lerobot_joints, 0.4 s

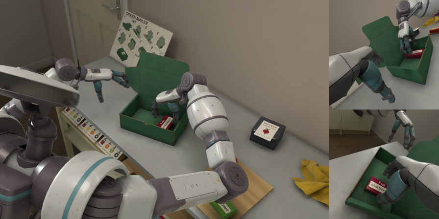R joints 90 33 -51 89 89 -81 -43, 762 -64 80, -1 0 -100, 2 100 0, 73, tips 21 10 153, 30 104 155, 6 103 154. L joints 60 46 -18 114 66 -59 -6, 750 205 139, 30 -27 -91, -69 60 -41, 119, tips 21 14 152, 29 -128 154, 6 -130 154. Torso joints 392. Base. Camera -271 -556 1059, 70 34 -63, 45 -89 2
{"right_j1.pos": 89.6, "right_j2.pos": 32.8, "right_j3.pos": -51.2, "right_j4.pos": 89.4, "right_j5.pos": 88.7, "right_j6.pos": -81.5, "right_j7.pos": -43.0, "right_grip.pos": 61, "right_thumb_x.pos": 21.1, "right_thumb_y.pos": 10.4, "right_thumb_z.pos": 153.1, "right_index_x.pos": 29.8, "right_index_y.pos": 104.0, "right_index_z.pos": 154.8, "right_middle_x.pos": 5.7, "right_middle_y.pos": 102.5, "right_middle_z.pos": 154.4, "left_j1.pos": 59.9, "left_j2.pos": 46.3, "left_j3.pos": -18.5, "left_j4.pos": 114.4, "left_j5.pos": 66.5, "left_j6.pos": -58.7, "left_j7.pos": -6.4, "left_grip.pos": 100, "left_thumb_x.pos": 21.3, "left_thumb_y.pos": 14.1, "left_thumb_z.pos": 151.6, "left_index_x.pos": 29.4, "left_index_y.pos": -128.2, "left_index_z.pos": 154.0, "left_middle_x.pos": 5.9, "left_middle_y.pos": -130.4, "left_middle_z.pos": 154.5, "t1.pos": 392.0, "forward.pos": 0.0, "left.pos": 0.0, "turn_left.pos": 0.0}

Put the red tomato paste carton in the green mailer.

{"right_j1.pos": 88.8, "right_j2.pos": 42.5, "right_j3.pos": -46.5, "right_j4.pos": 96.3, "right_j5.pos": 91.6, "right_j6.pos": -82.5, "right_j7.pos": -36.8, "right_grip.pos": 62, "right_thumb_x.pos": 21.2, "right_thumb_y.pos": 10.6, "right_thumb_z.pos": 153.1, "right_index_x.pos": 29.8, "right_index_y.pos": 105.0, "right_index_z.pos": 154.8, "right_middle_x.pos": 5.7, "right_middle_y.pos": 104.2, "right_middle_z.pos": 154.8, "left_j1.pos": 59.9, "left_j2.pos": 46.3, "left_j3.pos": -18.5, "left_j4.pos": 114.3, "left_j5.pos": 66.5, "left_j6.pos": -58.7, "left_j7.pos": -6.5, "left_grip.pos": 100, "left_thumb_x.pos": 22.0, "left_thumb_y.pos": 13.8, "left_thumb_z.pos": 151.6, "left_index_x.pos": 29.5, "left_index_y.pos": -130.0, "left_index_z.pos": 153.7, "left_middle_x.pos": 6.0, "left_middle_y.pos": -129.9, "left_middle_z.pos": 154.0, "t1.pos": 392.2, "forward.pos": 0.0, "left.pos": 0.0, "turn_left.pos": 0.0}
